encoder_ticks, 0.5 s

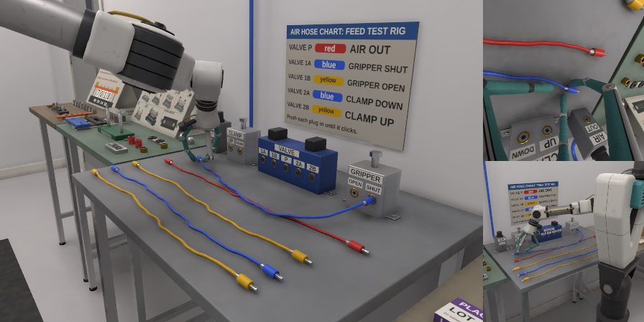R joints 63 36 -77 79 76 -57 -16, 717 -139 860, 25 36 -90, 51 74 44, 35, tips 0 -27 168, 19 11 199, -19 11 199. Torso joints 448. Base. Camera -113 -937 1227, 75 58 -31, 61 -79 -1
2765,2458,1167,2949,2909,1403,1867,35,0,-27,168,19,11,199,-19,11,199,448,0,0,2048

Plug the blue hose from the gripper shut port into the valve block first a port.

2765,2458,1167,2950,2909,1402,1868,19,0,-27,167,-12,-6,187,13,-6,187,448,0,0,2048
